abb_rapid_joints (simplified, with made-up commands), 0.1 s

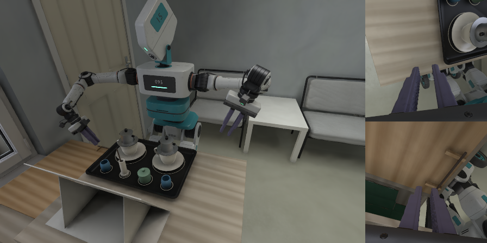R joints 86 76 -103 94 -62 74 -97, 388 -345 765, -13 47 -87, -96 -28 -1, 17. L joints 120 77 -97 86 -64 109 17, 401 427 1004, 0 -34 -94, 0 -94 34, 24. Torso joints 262. Base. Camera 1076 479 1438, -81 -30 -50, -33 94 -3
T_ROB_R: MoveAbsJ [86.0,76.3,-102.7,93.9,-61.5,74.4,-97.0], v10, fine, tool0;
T_ROB_R: g_MoveTo 16.8;
T_ROB_L: MoveAbsJ [120.2,77.3,-96.8,86.0,-64.1,108.7,16.7], v10, fine, tool0;
T_ROB_L: g_MoveTo 23.9;
Set_torso [261.9];
Set_base [0.0,0.0,0.0];

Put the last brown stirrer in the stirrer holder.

T_ROB_R: MoveAbsJ [79.3,83.4,-103.6,88.9,-49.9,71.7,-106.9], v300, fine, tool0;
T_ROB_L: MoveAbsJ [120.2,77.3,-96.8,86.0,-64.1,108.7,16.8], v10, fine, tool0;
Set_base [0.0,0.1,0.0];
